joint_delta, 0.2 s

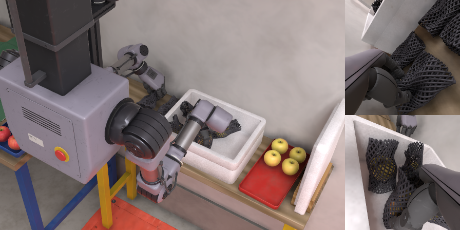R joints 12 -6 100 19 -85 -43, 508 -159 59, 0 0 -100, 70 71 0, 55, tips 15 10 124, 23 79 125, 5 82 126, -12 43 56, -28 40 51. L joints 43 -3 47 35 -75 -95, 648 143 27, 26 2 -97, -5 100 0, 15, tips 15 -32 125, 22 -62 126, 5 -61 126, -11 -40 66, -27 -37 60. Torso joints 518. Base. Camera -653 -692 1376, 63 36 -69, 53 -85 3

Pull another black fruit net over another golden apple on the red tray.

R499500499500502499486t501513499i500495499m500492499r500500501l500500500 L500500500500500500495t500497499i500503499m500503499r500500499l500500499
